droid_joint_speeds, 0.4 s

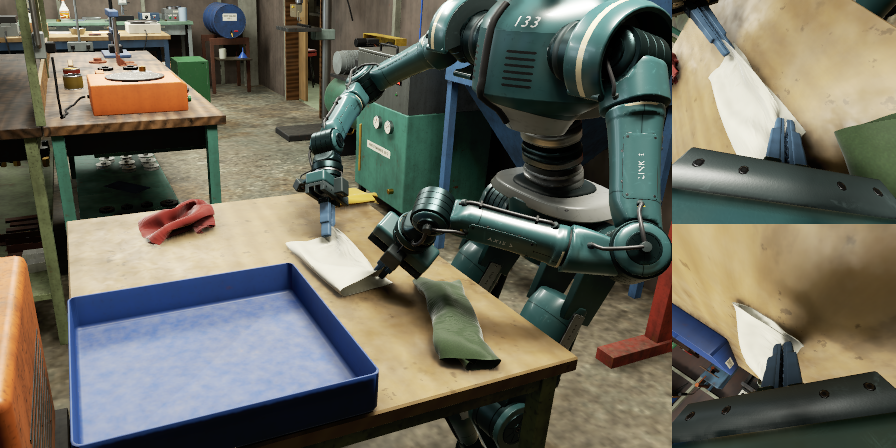R joints 38 58 -70 109 77 -36 90, 411 -141 24, 24 62 -75, -71 -41 -57, 2. L joints 15 31 -35 107 63 -72 -107, 388 66 26, 6 -64 -77, -57 61 -55, 2. Torso joints 434. Base. Camera 873 958 518, -37 -85 -37, -92 40 2

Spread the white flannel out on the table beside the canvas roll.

[-0.01, 0.01, 0.00, 0.00, 0.01, 0.03, -0.02, 0.85, -0.01, 0.01, 0.01, 0.00, 0.01, 0.02, -0.02, 0.85, 0.000, 0.000, 0.000, 0.000]
